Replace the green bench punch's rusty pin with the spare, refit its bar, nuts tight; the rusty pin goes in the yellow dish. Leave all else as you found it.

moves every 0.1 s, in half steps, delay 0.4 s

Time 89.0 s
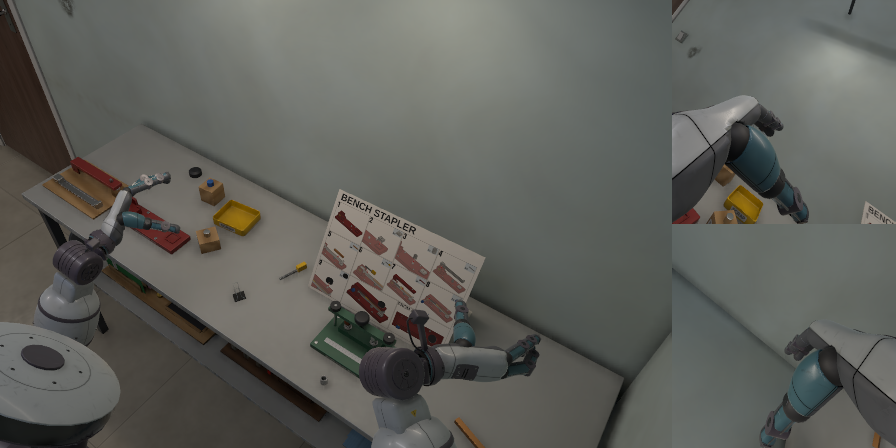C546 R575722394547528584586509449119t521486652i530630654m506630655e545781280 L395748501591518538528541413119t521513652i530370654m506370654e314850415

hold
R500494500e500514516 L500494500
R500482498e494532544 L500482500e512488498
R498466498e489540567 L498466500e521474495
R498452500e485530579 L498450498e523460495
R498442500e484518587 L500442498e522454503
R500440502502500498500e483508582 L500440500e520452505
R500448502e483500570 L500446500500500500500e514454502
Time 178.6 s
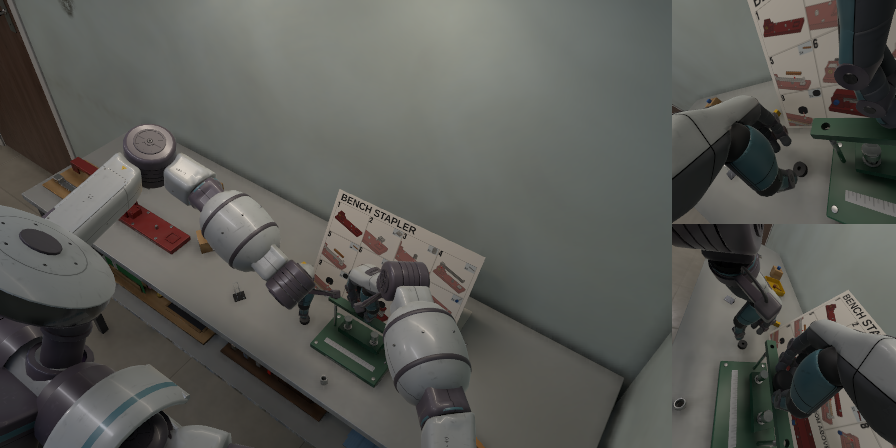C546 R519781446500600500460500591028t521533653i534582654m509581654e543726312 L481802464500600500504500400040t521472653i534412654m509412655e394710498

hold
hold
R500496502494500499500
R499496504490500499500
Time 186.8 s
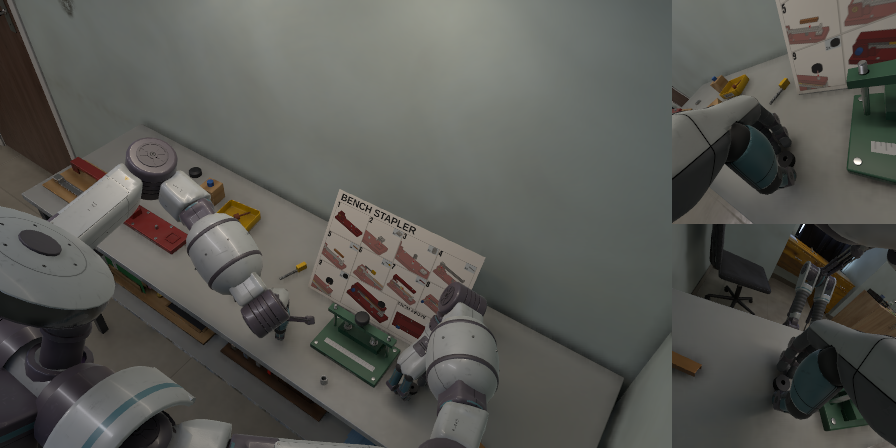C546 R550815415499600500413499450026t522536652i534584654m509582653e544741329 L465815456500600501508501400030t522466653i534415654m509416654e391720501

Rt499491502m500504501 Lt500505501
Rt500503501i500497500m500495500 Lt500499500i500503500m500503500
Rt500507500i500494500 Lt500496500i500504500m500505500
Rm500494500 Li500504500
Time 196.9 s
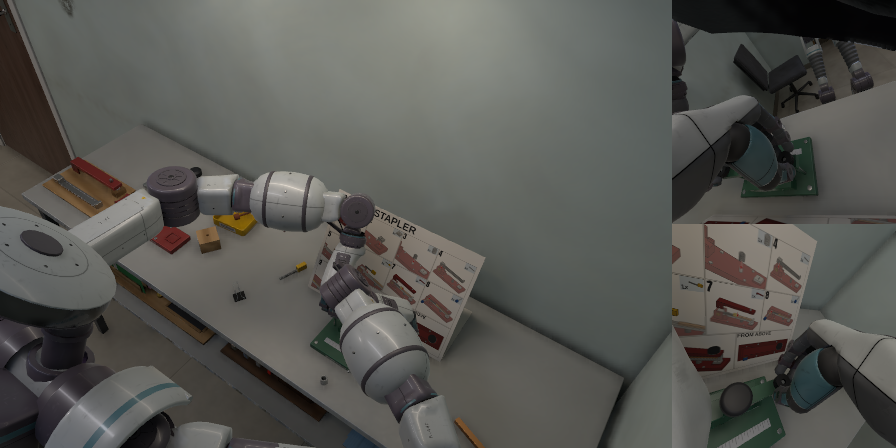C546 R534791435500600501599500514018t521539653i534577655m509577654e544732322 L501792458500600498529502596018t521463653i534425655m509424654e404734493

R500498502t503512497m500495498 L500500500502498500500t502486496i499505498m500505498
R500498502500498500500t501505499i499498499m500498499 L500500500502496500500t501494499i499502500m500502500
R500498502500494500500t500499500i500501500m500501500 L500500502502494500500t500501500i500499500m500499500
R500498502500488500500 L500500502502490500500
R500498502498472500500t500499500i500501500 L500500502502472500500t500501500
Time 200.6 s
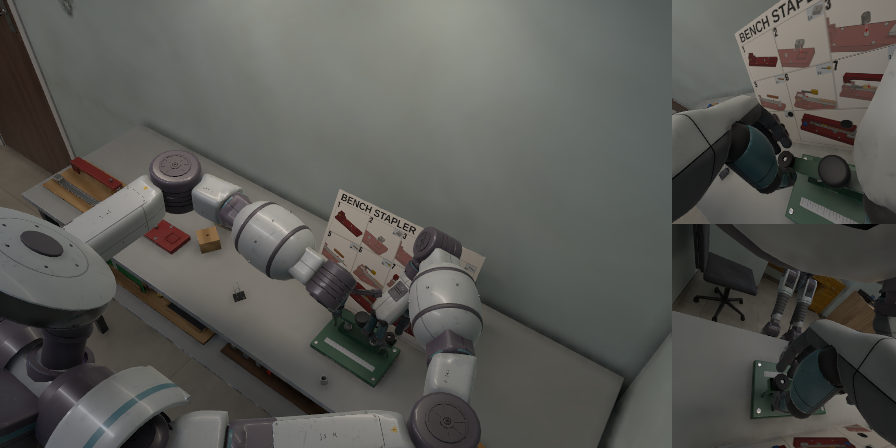C546 R535791436499600500413499450033t521531653i534584655m509585654e544732345 L501792458500600501509501400033t521469654i534416655m509416654e409721490

R500498500t500504500i500494500m500495500 L502500500500502500500t500502500i500505500m500505500e502482498
R500500500500506500500t500499500i500499500m500495500 L500500502500506500500i500505500m500499500
R502498500500522500500t500502499i499498499m500499499 L500500500498522500500t501496499i500501499m500501499
R502500500500542500500t501508498i499495498m500497498 L500500500498540500500t501490498i499503498m500504498
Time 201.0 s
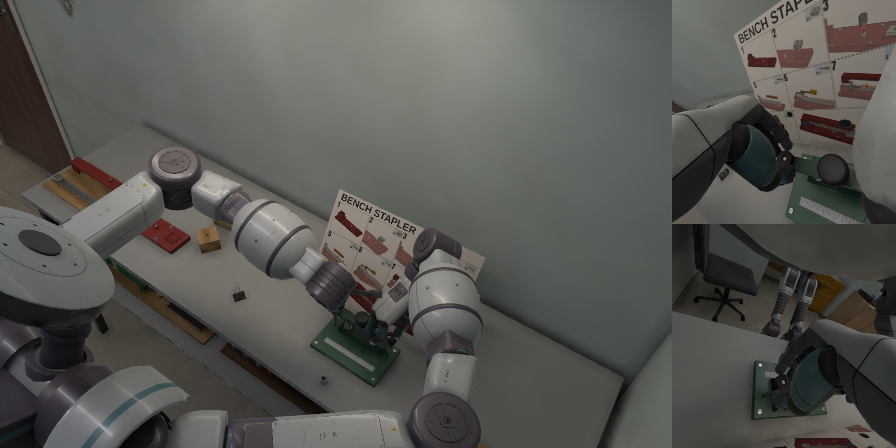C546 R535791435499600500413499451023t522535653i534579655m509580655e544732345 L502792458500600501508501400023t521464653i534421655m509420654e409717490

R500500498500564500500t501514496i499492497m500495497e503498446 L498500500500562500500t501486497i499505498m500506498
R500500500500580500500i499491497m500493497 L498500500500580500500t501486496i499506498m500507497e430492543
R500500500500588500500t501513497i498492498 L498500500500590500500m500506498
R500500500502592500500t502512497 L496500501498590500500e413500547
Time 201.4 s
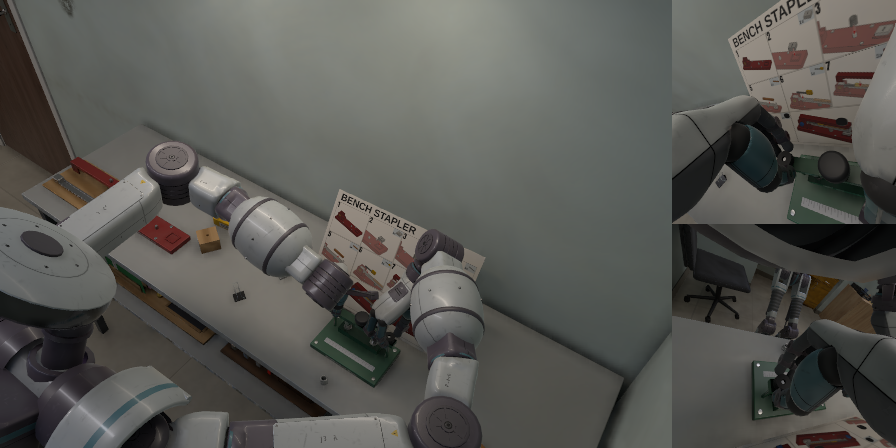C546 R535791435499600500408499460021t521536653i534578655m509578655e544732343 L502792458500600501497501400021t521464653i534424655m509421654e408714491

R500498498502592500500 L498500502498590498500
R500500498502592500500e491488402 L498500502498590498500t500488497e414496537
R500500500502590500500 L498500502498590500500
R500500500502588500500 L498500502498590500500e434488523
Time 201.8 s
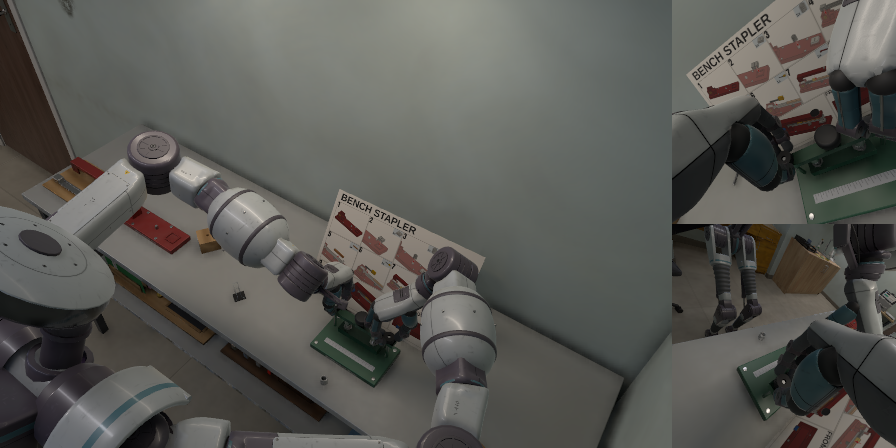C546 R535792435500600499401500513018t521538653i534576655m509577654e545732331 L501792458499600501445501416018t522462653i534424654m509422654e396713498

R500500500504582501500 L500500502496582499500
R500500500504574499500 L499500504496574499500
R500500500502566498500 L499500504496566499500
R500500500502562500500 L502500502498562500500
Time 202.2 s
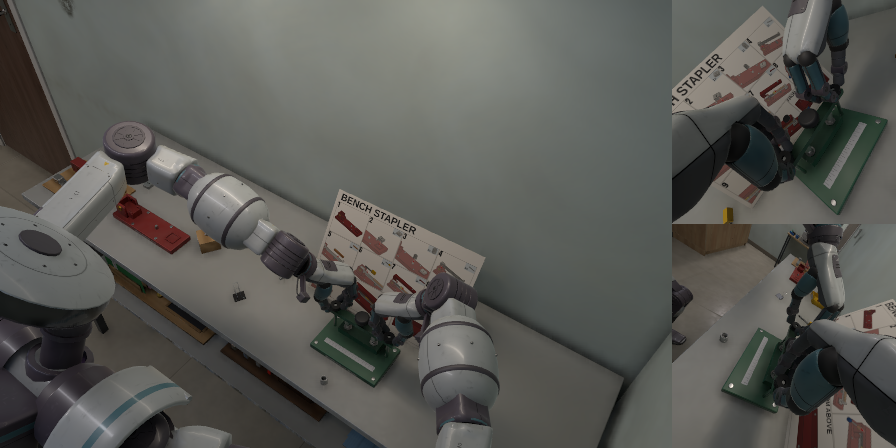C546 R535791435500600499428500569018t521538653i534576655m509577654e543730312 L501792458500600502407500464018t522461653i534424654m509422654e381711505

R500500500500560500500 L502500502498560500500
R500500500500562500500 L502500502498562500500t498488497
R500500500500564498500 L502500502498564500500e504594503
R498500500500566498500 L502500500498566500500e515626496
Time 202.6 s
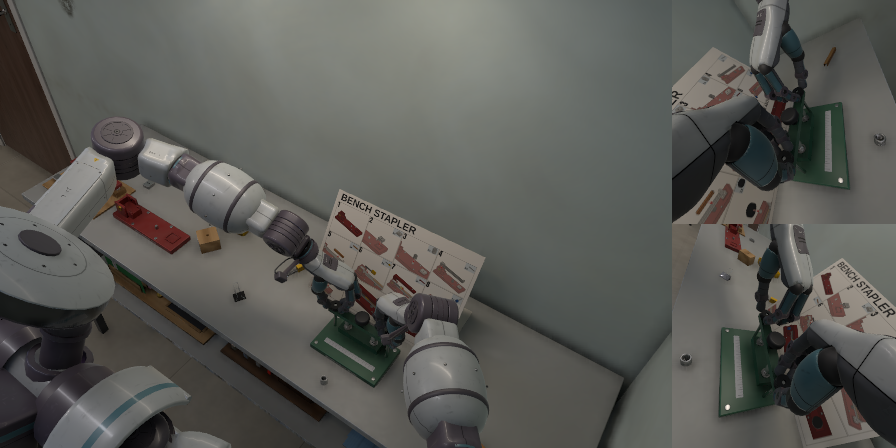C546 R535791435500600500471500596018t521537653i534576655m509577654e541728300 L501792458500600501401500514018t522461653i534423654m509422654e374710507

R498500500500570498500 L502502502498568502500e530620486
R500500500500574500500 L502500502500574502500
R500500500500580500500 L502500500500578502500
R500500500498584498500e517508557 L502500500500584502500e577522466
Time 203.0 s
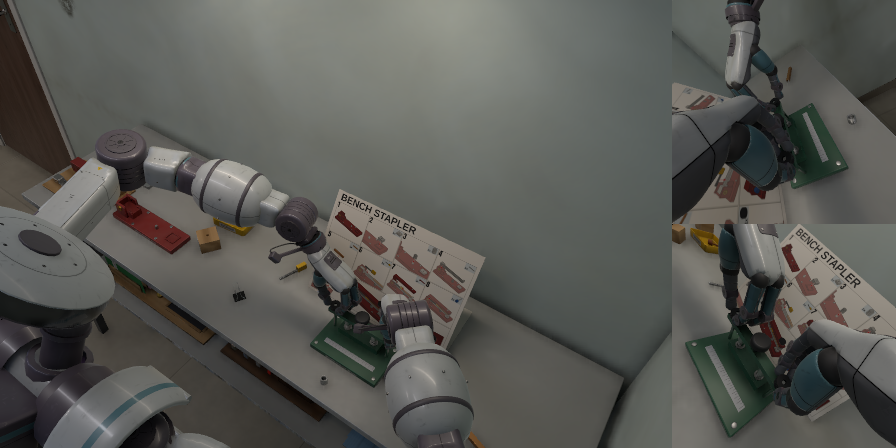C546 R535791435500600501514499599018t521538653i534576655m509577654e539727295 L501792458501600501416501555018t522462653i534424654m509422654e373719508

R498498500498588498500 L502500500500588502500
R498498500498590498500 L504500499502592502500e597498452
R500498500496586499500t504513497m499494498 L502500498501586504500e593482452
R498498500496572499500 L503500496501570504500e578472458
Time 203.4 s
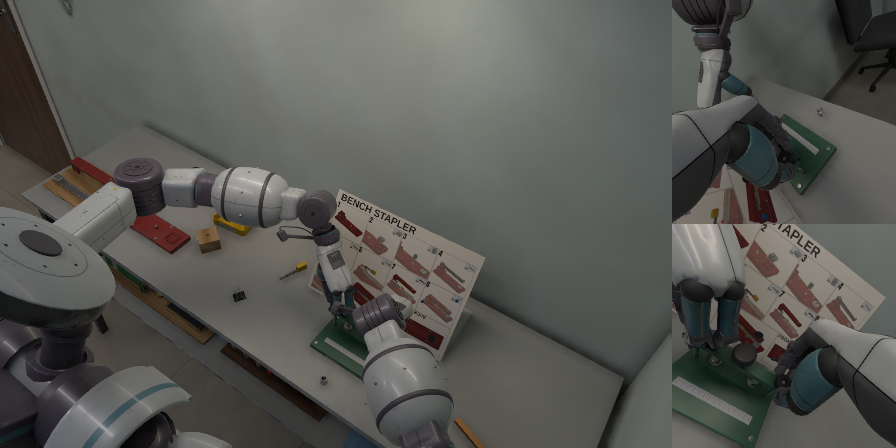C546 R535791435500600501562499579018t521538653i534576655m509577654e540729298 L501792458502600499455501589018t522462653i534424654m509422654e381737504

R498498500496550497500 L503500496501550504500
R498498500496526497500 L501500496502526502500
L501500496
hold
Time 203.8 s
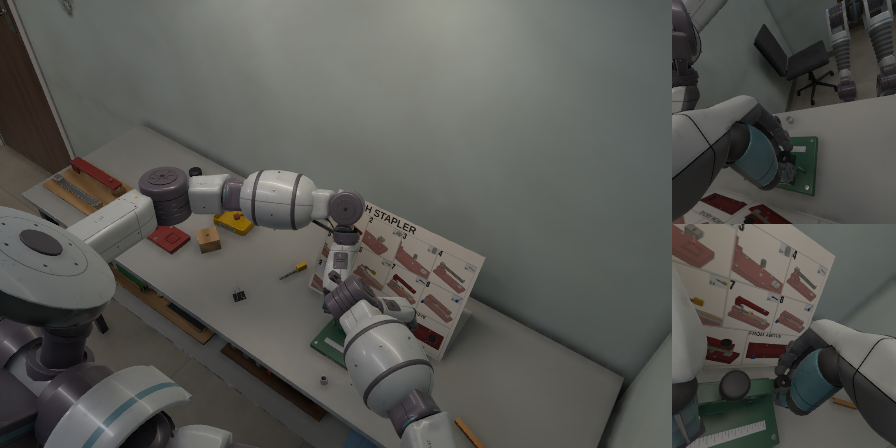C546 R535791435500600502595499530018t521538653i534576655m509577654e543731313 L501792459501600499513501599018t522462653i534424654m509422654e398737496

hold
hold
hold
Rt501512497
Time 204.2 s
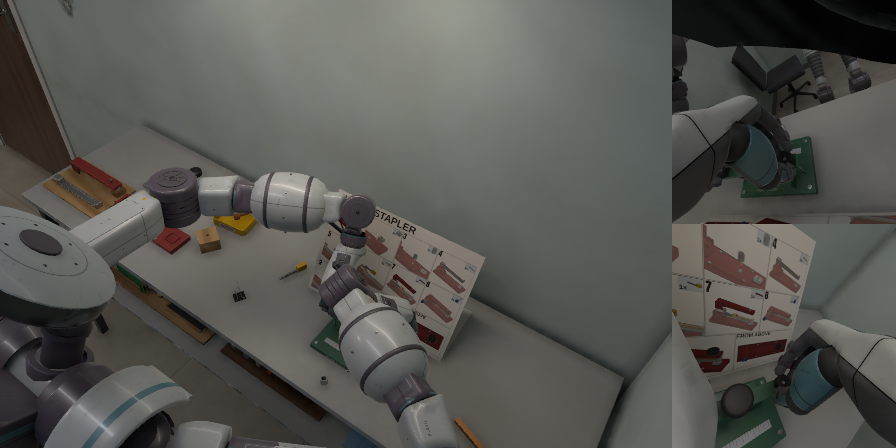C546 R535791435501600500599499514018t522538653i534576655m508577654e544733322 L501792459501600499529501596018t522462653i534424654m509422654e404735492

R498496498
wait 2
Rt501510497m500495498 Lt498489497i499504499
R500496498500498502500t500504499i500497499m500498499 L500498498500498500500t499495499i500502500m500502499
R500496498500496502500t500499500i500501500m500501500 L500498498500496500500t500501500i500499500m500499500
R500496498500490500500 L500498498500490500500
R500498498500472500500m500501500 L500500498500472502500t500501500m500499500
R500498498500450500500t500499500i500501500m500501500 L498500500500448500500i500499500m500499500e449502532
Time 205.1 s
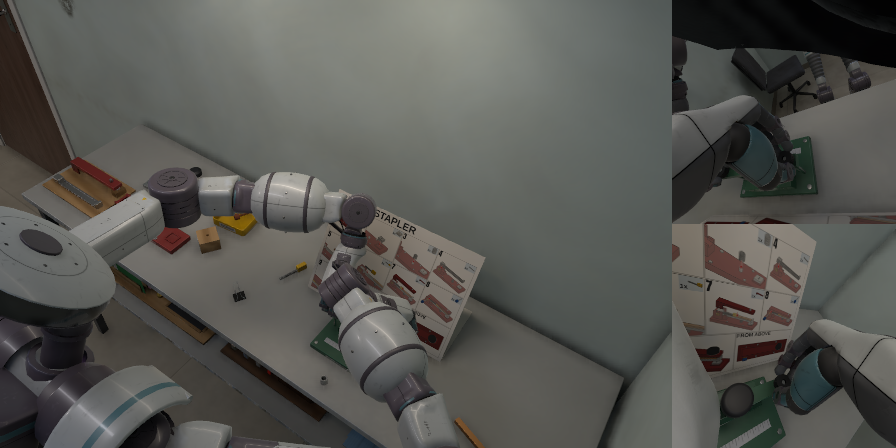C546 R534791435501600500599499514018t522538653i534577655m508577654e544732322 L501792459500600499529501596019t522462653i534424654m509422654e404735492

R498500498502422500500t500498500i500502500m500503500e488482412 L498500500500422500500t500501500i500498500m500497500
R499498496502404502500t500494500i500507500m500505500 L498496500500404498500t500504500i500494500m500495500
R501498496502400502500t499495500i500506500m500505500 L498496500498402498500t500505499i500493500e403490548
R502496498504406503500t499498500i500504500 L498496500496406497500t500503499i500496500
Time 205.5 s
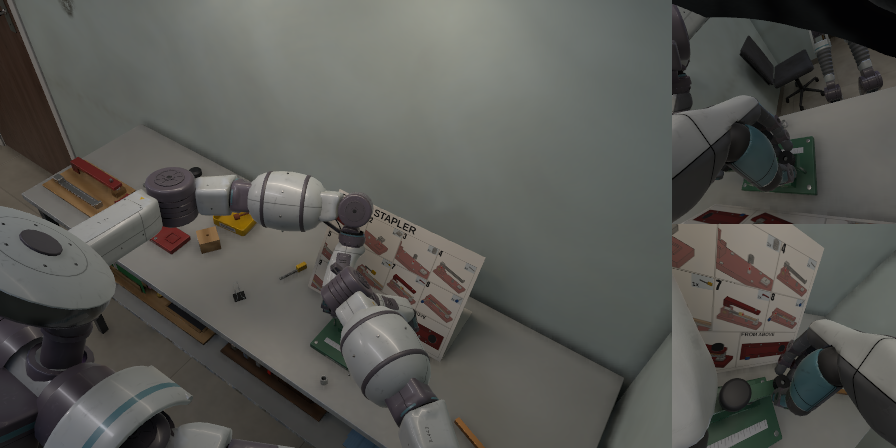C546 R535791435501600500596499527022t522536653i534579655m508578655e544732319 L502792458500600499516501599022t522464653i534422654m509421654e402735494

R502500498504414503500i500500499 L498498500496414497500t500501500e425464532
R504500501504422503500m501500500 L498500500498422498500
R504500501504426503500 L498498500499428496500
R502500500502430502500 L498500498499430496500e466444512
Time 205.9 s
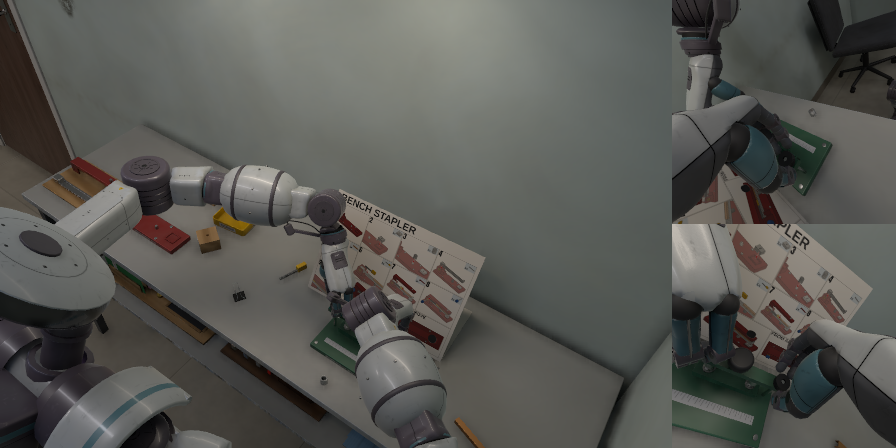C546 R534790434501600499561500579033t522531653i534585655m508584655e541729302 L501791458500600501455499589032t522468653i534416654m509416654e386734502

R502500500502432502500 L498500498500432498500e477452507
R502500500502434502500 L500498498500434498500e485496504
R502502500502434502500 L500500498500434498500e492528503
R502502502500432502500 L500502500500432498500
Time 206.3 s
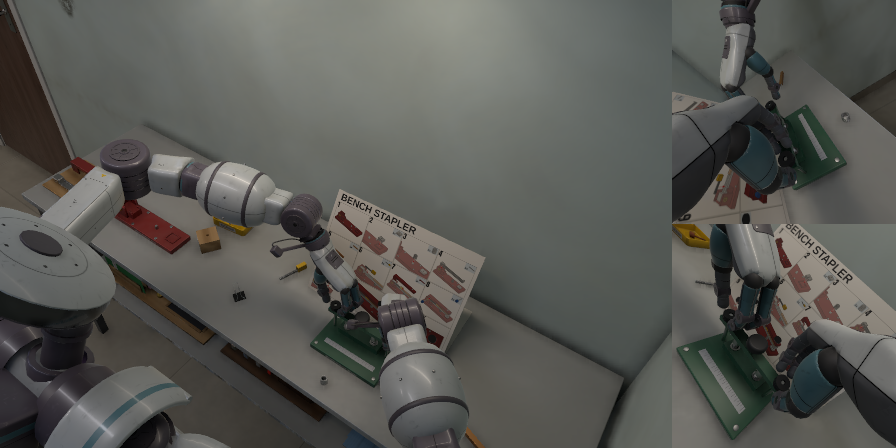C546 R535791434501600500512500599032t521532653i534584654m509584655e539728295 L501791458500600500415500553033t521469653i534416654m509416654e374726507

R502500502500428502500e513506550 L502500500500428500500
R500500502498422502500 L502498498500422500500
R500500502498412502500 L502498498502412500500
R500504502498400502500e517518599 L502504498502400500500e574510474
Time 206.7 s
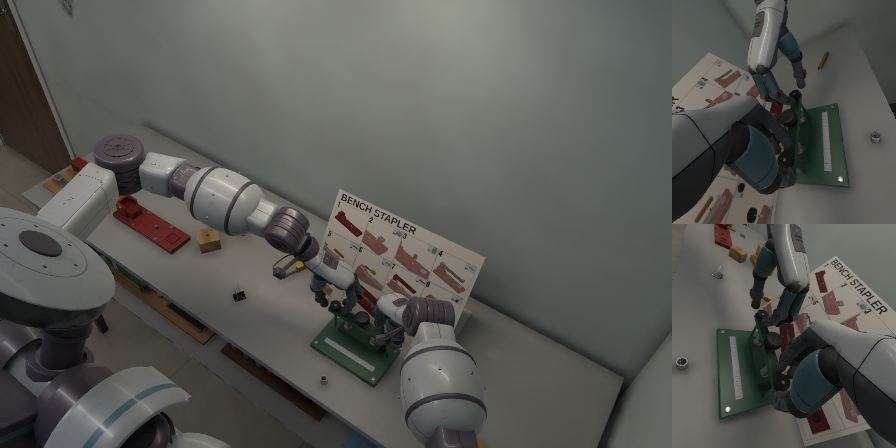C546 R535791434501600501466499594032t521532653i534584654m509584655e540728297 L501791458501600500400501509032t521469653i534416654m509416654e371723508

R502502502498394502500 L504502501502394500500
R501502504498390502500e510508618 L504502499504390501500e605510454
R500502502498390500500 L502502498504390503500e608516446
R499502504498392500500 L502500498504392503500e609486440
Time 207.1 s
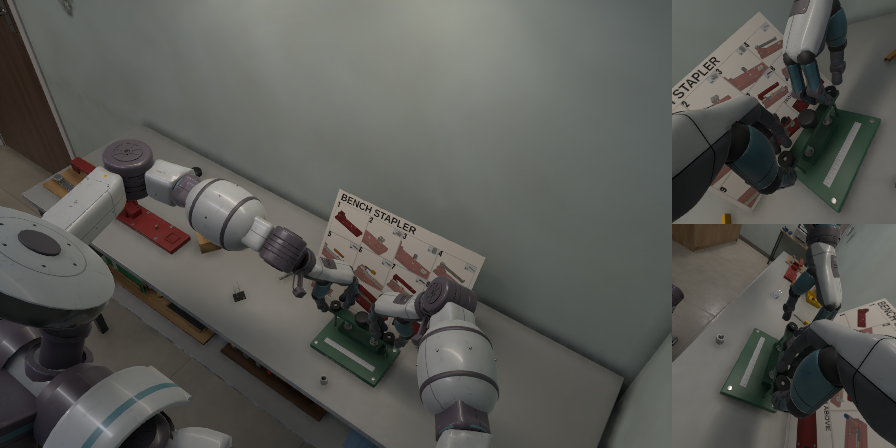C546 R535790434500600501421499561032t521532653i534584654m509584655e543730309 L501791458501600499411500454032t521469653i534416654m509416654e376725507

R500502502496408499500 L502500500504408503500e594444444
R498500502496430499500 L502498500504430503500e575422452
R498500500496460497500 L500498500504460503500e544446470
L498496500502484502500
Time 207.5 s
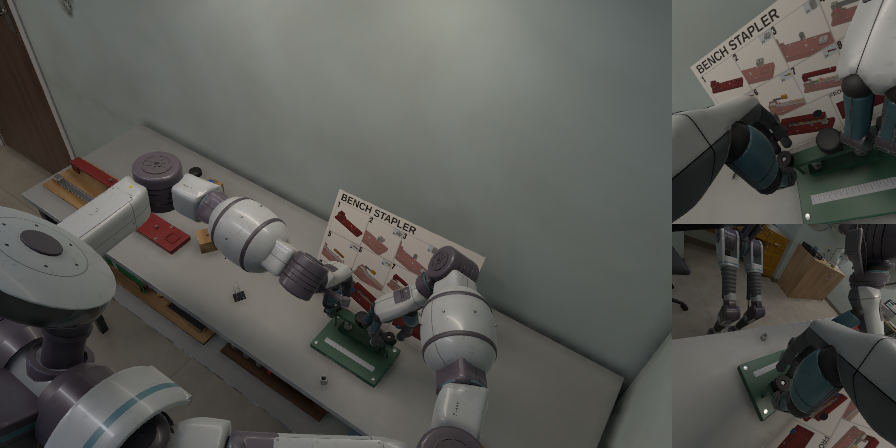C546 R535791435499600502401499490032t521532653i534584654m509584655e545732331 L502792458501600499467499406032t521469653i534416654m509416654e395728499

hold
R500500500
hold
hold
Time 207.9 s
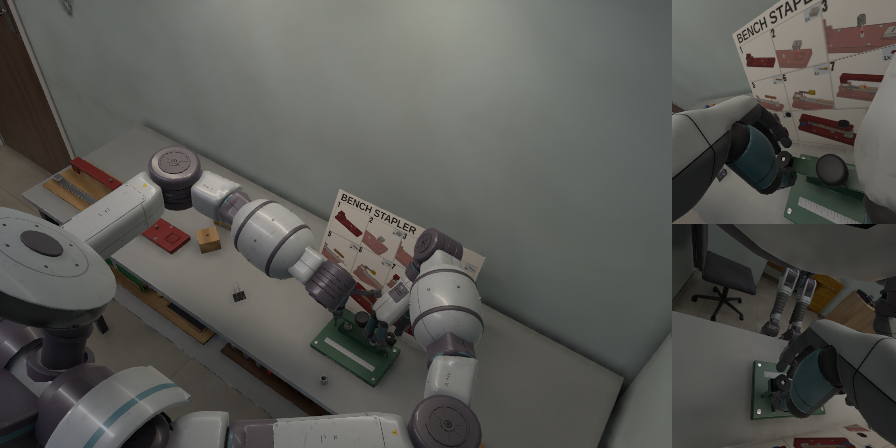C546 R535791435499600500413499450032t521532653i534584654m509584655e544733344 L502792458500600501508501400032t521469653i534416654m509416654e409718490

hold
R502502500
hold
hold
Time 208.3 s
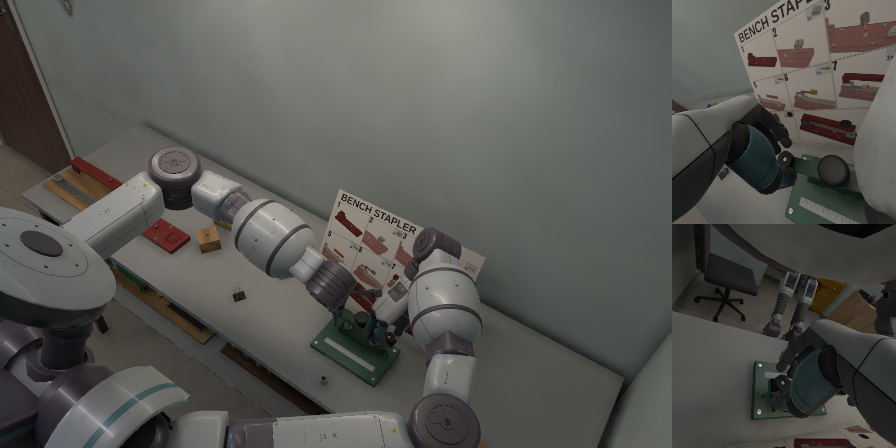C546 R535791435499600500413499450032t521532653i534584654m509584655e544733345 L502792458500600501508501400032t521469653i534416654m509416654e409718490

hold
R498500500t500502500i500499500m500498500 L500502500t500498500m500502500e503484496
R498500502t500505500i500496500m500494500 Lt500494500i500503500m500505500e503476496
R498500502500502500500 L500500500500502500500e503472496
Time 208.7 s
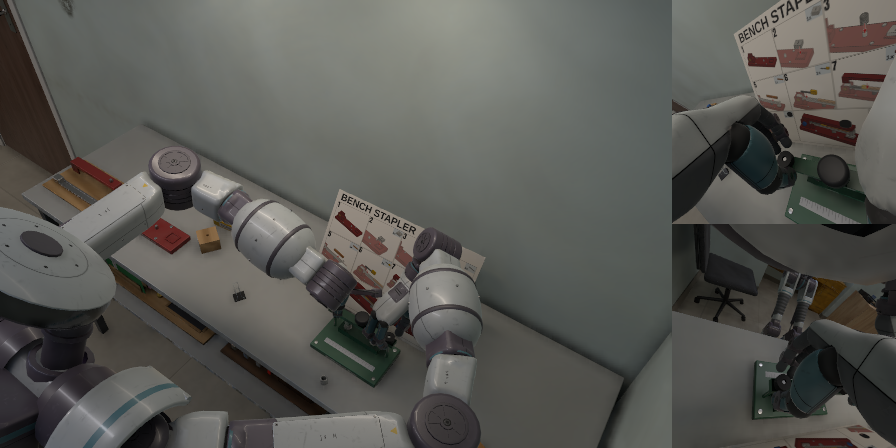C546 R535791435499600499413499450032t521532653i534584654m509584655e544733345 L502792458500600501508501400032t521469653i534416654m509416654e409718490

Rt500504500i500496500m500494500 Lt500495500i500503500m500505500e503476496
R502498500500504500500t500499500i500496500m500495500 L500498502500502500500t500496500i500504500m500505500
R502500500500506500500t500499500i500496500m500494500 L500498502500506500500t500501500m499500500
R500502500500522500500i500496500m500499499 L500502500500522500500i500504501m500499500
R500502500500540500500t500503500i499500500m499497499 L500500500500540500500i500504500
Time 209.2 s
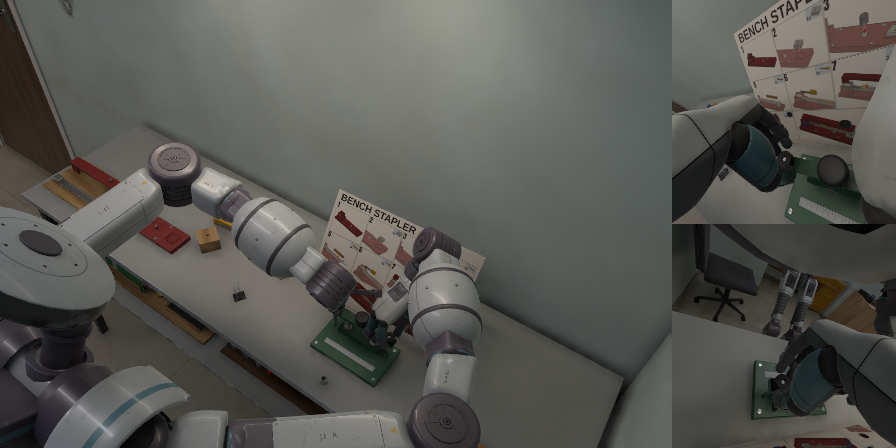C546 R535792435499600499413499451024t521535653i534581654m509579655e544733345 L501792458500600501508501400025t522464653i534418654m509420654e409714489

R502502498500564500500t501509498i499498499m499495498 L498500500500562500500i500505500
R502500500500580500500t501514496i499496498m499492497e502498424 L498500500500580500500t500498500i500501500m500501500
R500500498502590500500t502514496i499494498 L498500500500590500500t500493498i499503499m500504498
R500500498502592500500i499493498m500492497 L498500500498590500500t501488497i499505498m499506498
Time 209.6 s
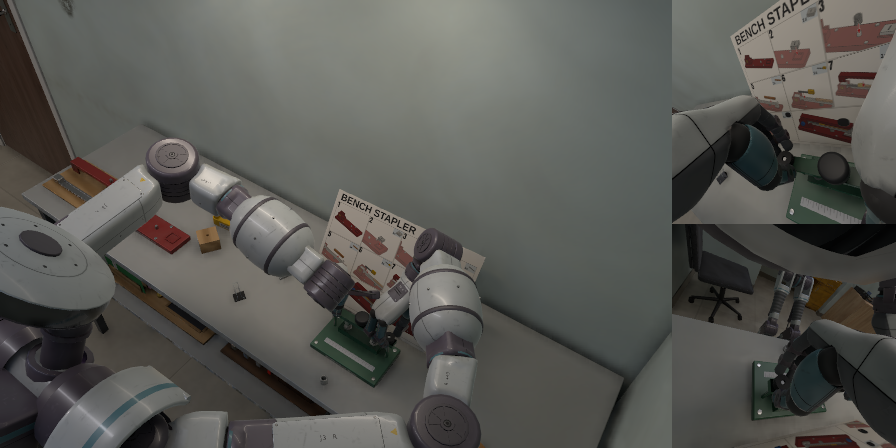C546 R535791435499600499410499456022t521535653i534577655m510577655e544733344 L502792458500600501501501400023t522464654i534422654m509421655e408711490

R498500498502592500500t501513497e495488402 L496500499498590500500t501485496i498507498m499507498
R498500498500590500500 L496498501498592498500
R498498498502592500500 L496498503498592498500t500487497i499507498m500506498e419500534
R498498498502590500500 L497500504496588499500
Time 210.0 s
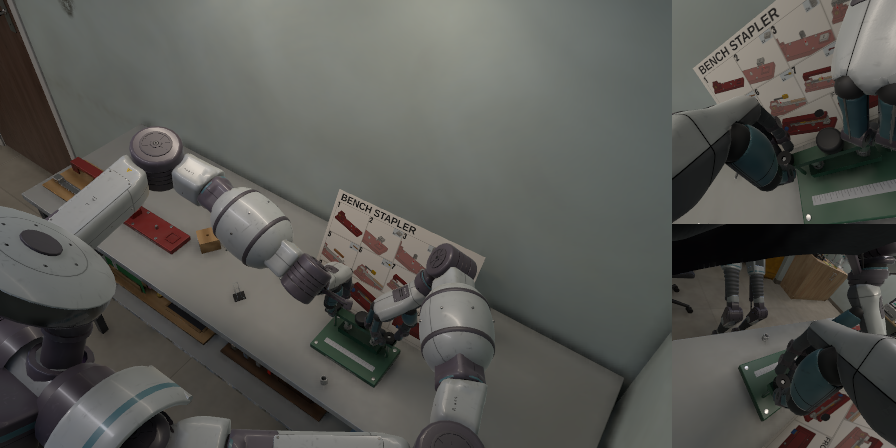C546 R535792435500600499400500506018t521538653i534577654m509575654e545733331 L502792458499600502452501412021t522464653i534424655m509421655e397708497

R499498496502582500500 L497500504498580500500t499488496e451486516
R498500498502574500500 L497500504498574500500
R498500498502568500500 L497500504498568500500
R496498497502562498500 L499500504498562500500
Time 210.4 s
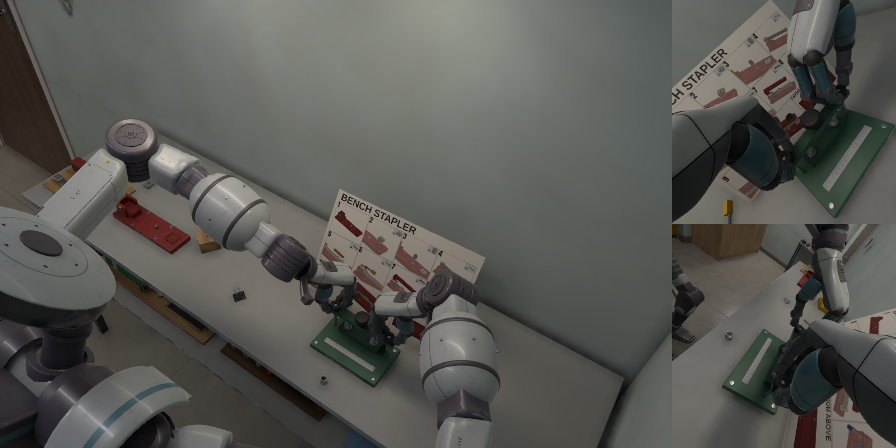C546 R535792435500600499423500563018t520537653i534576654m509575654e543730312 L501792458500600502410501457018t523462653i534424655m508422655e381708504

R496498499502560498500 L501498504498558500500
R496500499502560498500 L502498502498558500500t498488497e497568508
R496500499500562500500 L502498502498562502500e497614508
R496498499500566500500 L500500502498566502500e512620500
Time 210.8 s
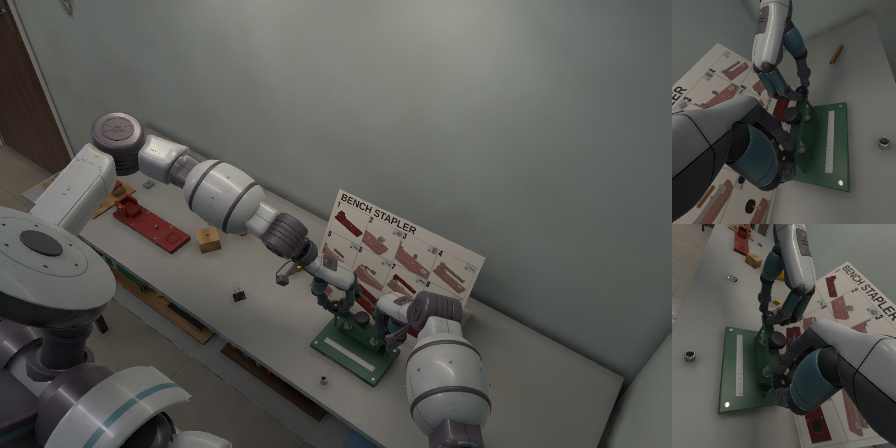C546 R535792435499600500466500594018t520537653i534576654m509575654e541728300 L501792458500600501400500509018t523461653i534424655m509422655e374706506

R496500499500570500500t504513497 L500500502498570502500
R496500499500574498500 L502498502500574502500
R496500499500578498500 L502498502500578502500
R496498501500584498500 L502498502500584502500e573528467
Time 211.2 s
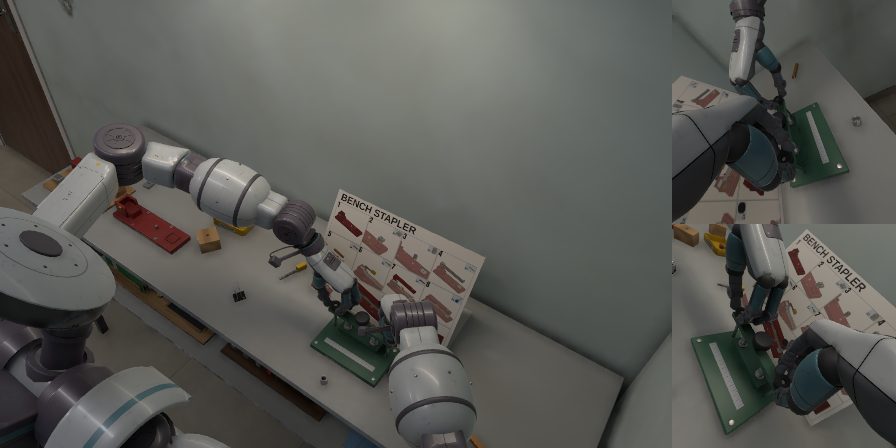C546 R535791435500600500507500600018t520538653i534576654m509576655e539727295 L501792458501600501413501548018t522462653i534425654m509423654e373718508

R496498503498590498500 L502500500500588502500
R496498503498592498500e520512591 L502498500502592502500e595502454
R496498501498586498500 L502498500502586502500
R496498501498572498500 L502498498502572502500e579490456
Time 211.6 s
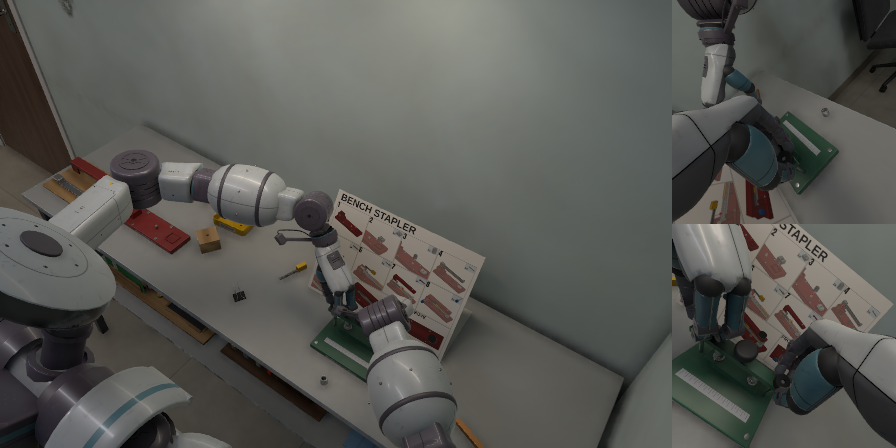C546 R535791435500600501554499584018t521538653i534577654m509576655e540729298 L501792458501600500447501585018t522462653i534425654m509422654e381733505

R496500499496554499500i499496499m498488495 L502498498502552502500
R498500500496530499500 L502498498502528502500
hold
L500498498500502502500
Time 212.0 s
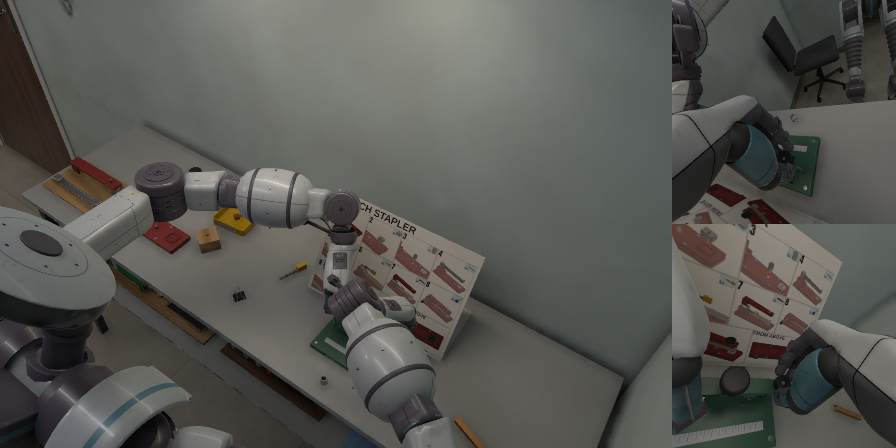C546 R535791435500600501593499538020t520537653i534576654m510579656e543731313 L501792459501600499506501600018t522462653i534425654m509422654e397735497

R498498500500500500500
Rt501512497m500492497 Lt499489497i498506498
Rt500505499i500498500m500496499 Lt499495499i499502499m500503499
R498498500500498500500t500499500i500501500m499500500 Lt500501500i501500500m500499500
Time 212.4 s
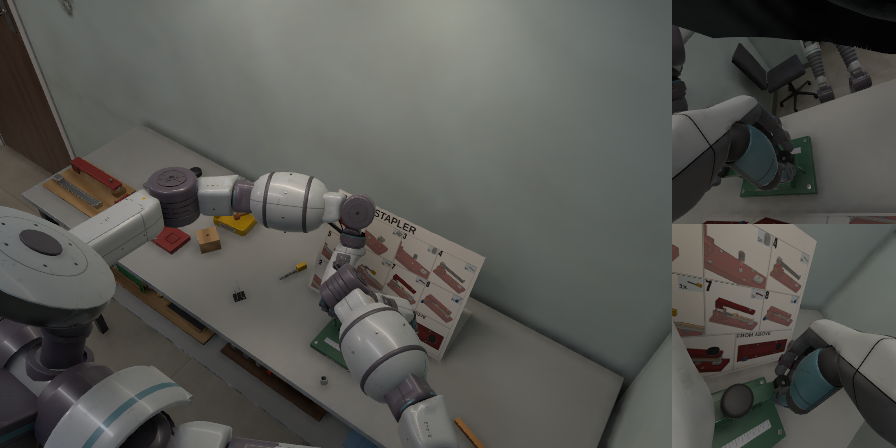C546 R535791435501600500599499514018t522538653i533576654m509576655e544733322 L501792459500600499529501596018t522462653i534425654m509422654e404735493

R498498500500496500500m500501500 L500498498500496500500i500499500
R498498500500494500500t500499500 L500498498500492500500i500499500m500499500
R498498498500478502500t500499500i500501500m500501499 L500498500500478500500t500500499i500499500m500499500
R500498498500458502500t500498500i500502500m500501499 L500498500500458500500t500501500i500498500m500498500e460498525
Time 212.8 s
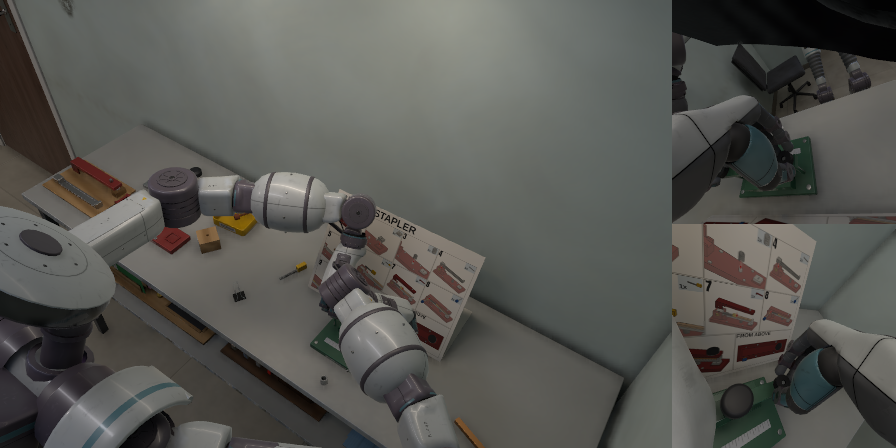C546 R535791435501600500599499514019t522537653i534577654m509577655e544733322 L501792459500600499529501596019t522463653i534424654m509422654e404735492

R500498498500430500500t500495500i500506500m500506499 L498498500500430500500t500505500i500493500m500495500
R498498498502408500500i500506500 L498498500500408498500i499492500e410496551
R500498498502400502500i500504500 L498498502498400498500t500503500i499495500
R502498498504404503500i500501500e481478419 L498496500499404496500e407476544
